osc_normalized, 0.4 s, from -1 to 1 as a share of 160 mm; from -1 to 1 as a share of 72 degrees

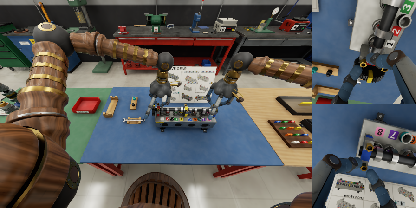R 628 -285 180, 0 0 -100, 39 92 0, 18, tips 0 -19 178, 146 0 158, 0 19 179, -144 0 160. L 567 78 180, -1 9 -100, -37 -93 -8, 18, tips 0 19 179, 145 0 158, 0 -19 179, -141 0 162. Base. Head 10 48. Camera 114 13 688, 65 12 -75, 18 -98 0

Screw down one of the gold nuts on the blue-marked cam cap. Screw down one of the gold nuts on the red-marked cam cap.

[-0.001, 0.004, -0.001, -0.006, 0.000, 0.048, 0.94, 0.000, 0.033, 0.004, 0.000, 0.000, 0.000, 0.000, -0.038, 0.001, 0.000, 0.000, 0.000, 0.001, -0.001, -0.001, 0.003, -0.012, 0.124, 1.00, 0.000, -0.035, 0.001, 0.000, 0.000, 0.000, -0.001, 0.022, -0.007, -0.011, 0.000, -0.011, 0.000, 0.000, 0.000, 0.000, 0.000]
